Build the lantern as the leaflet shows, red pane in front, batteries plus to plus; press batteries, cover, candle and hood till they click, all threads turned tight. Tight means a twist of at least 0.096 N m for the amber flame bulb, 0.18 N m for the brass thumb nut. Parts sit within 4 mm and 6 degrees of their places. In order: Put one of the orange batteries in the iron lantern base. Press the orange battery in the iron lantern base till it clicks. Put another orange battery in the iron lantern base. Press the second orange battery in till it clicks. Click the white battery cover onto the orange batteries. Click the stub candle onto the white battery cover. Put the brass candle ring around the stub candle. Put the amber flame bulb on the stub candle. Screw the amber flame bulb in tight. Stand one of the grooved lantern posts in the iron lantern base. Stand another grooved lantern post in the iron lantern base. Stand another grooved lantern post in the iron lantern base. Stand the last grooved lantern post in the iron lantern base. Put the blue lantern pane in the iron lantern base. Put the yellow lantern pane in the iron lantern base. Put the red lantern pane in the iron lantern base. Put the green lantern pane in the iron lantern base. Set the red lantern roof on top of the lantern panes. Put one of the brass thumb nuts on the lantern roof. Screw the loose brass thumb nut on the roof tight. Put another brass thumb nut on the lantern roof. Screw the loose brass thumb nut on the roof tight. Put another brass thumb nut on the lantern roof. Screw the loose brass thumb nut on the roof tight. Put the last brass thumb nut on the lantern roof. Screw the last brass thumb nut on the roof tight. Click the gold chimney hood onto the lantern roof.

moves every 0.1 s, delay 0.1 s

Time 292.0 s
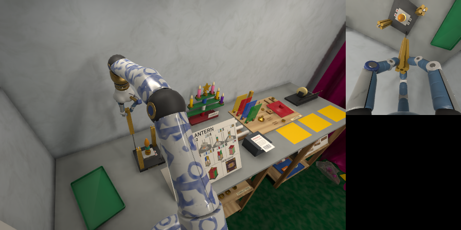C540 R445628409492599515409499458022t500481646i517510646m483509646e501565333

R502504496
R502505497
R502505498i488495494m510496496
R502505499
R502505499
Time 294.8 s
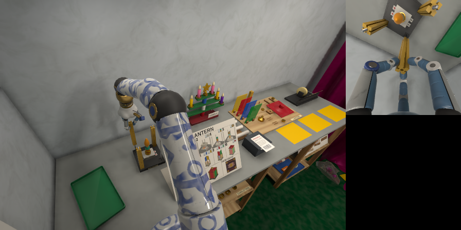C540 R446652410491598516410499456022t500481645i517510646m483510646e501568337

R501527499
R501527499
R501525499
R501522500500499501500
R501517500
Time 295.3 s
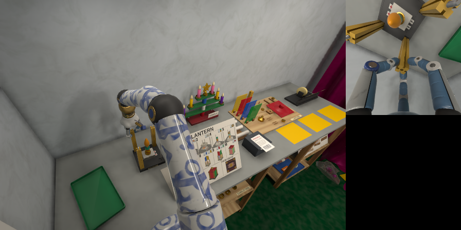C540 R445666409491598516410499456022t500481646i517510646m483510646e500573339

R501511499
R501508499
R501507500t501506498i488496495m510496495
hold
hold
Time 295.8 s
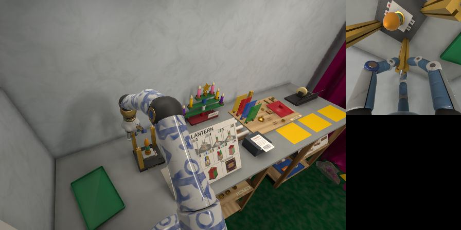C540 R445670410490598516410498456021t500481645i516509645m483509646e500575341

hold
hold
hold
R501501500
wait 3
R501500499
Ri490496496m511497496
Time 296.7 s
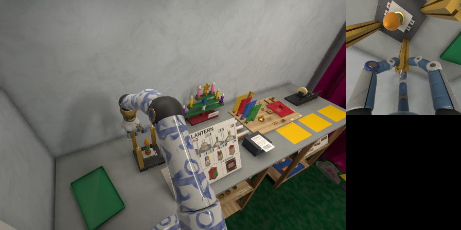C540 R446670410490598515410498455022t500481646i516510645m483509646e500575341

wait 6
Rt500505498i491496497m509498497
Rt500502499i497499499m504499499
Rt500499500i501500500m499500500
Rt500499500i501501500m499501500
Rt500498500i501501500m498501500
Rt500498500i502502500m498502500
hold
hold
R502499499t500499500m499501500
R502491499t500499500i501500501m499501500
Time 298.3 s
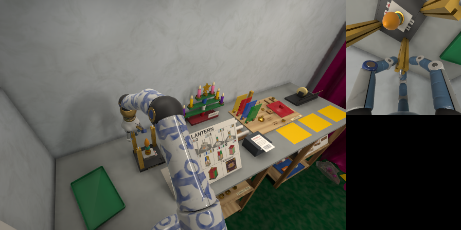C540 R445670409490598516410498456029t500477646i520511646m480511647e500575341

R503481500500501500500t500499500
R512470501499505501500t500499500i501501501
R524464500499510501500t500498500i502501500m499502500
R535465500498515501500
R540468500497517502500m499501500
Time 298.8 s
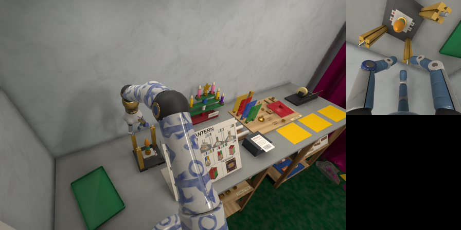C540 R452656409491598516406497465033t500475646i521512646m479512647e504568337

R543471501497518502500
R543472501497519502500
R539477502497519502500
R533483504497519502500
R527491506498518502500
